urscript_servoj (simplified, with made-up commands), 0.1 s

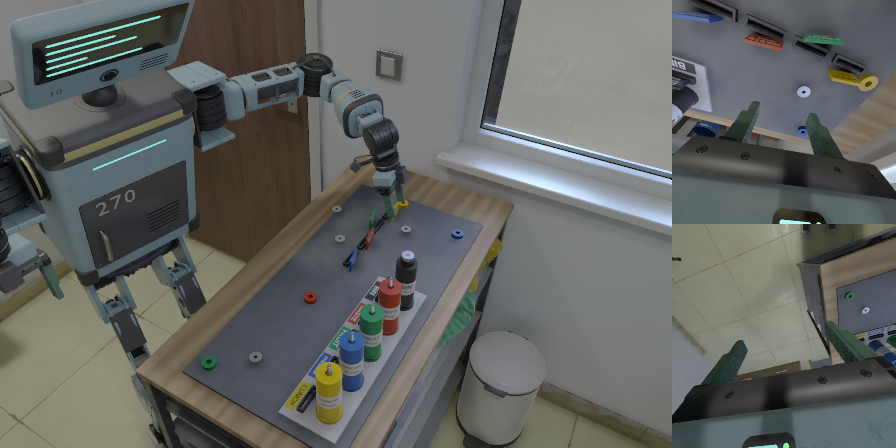R joints 125 68 -80 117 -73 108 -137, 375 -333 358, 9 1 -100, -17 99 0, 110. L joints 105 87 -100 103 78 -69 40, 426 550 132, 25 10 -96, -37 93 0, 65. Torso joints 490. Base. Camera 1141 -373 1025, -55 54 -64, 70 72 0
right: servoj([2.1800, 1.1795, -1.3986, 2.0466, -1.2665, 1.8827, -2.3861])
right: rq_move(0)
left: servoj([1.8362, 1.5207, -1.7413, 1.7942, 1.3617, -1.2119, 0.6958])
left: rq_move(104)
set_torso([0.490])
set_base([0.000, 0.000, 0.0000])

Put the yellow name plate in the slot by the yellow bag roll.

left: servoj([1.7907, 1.6284, -1.7526, 1.7934, 1.3519, -1.1226, 0.6093])
set_base([0.000, 0.000, 0.0001])
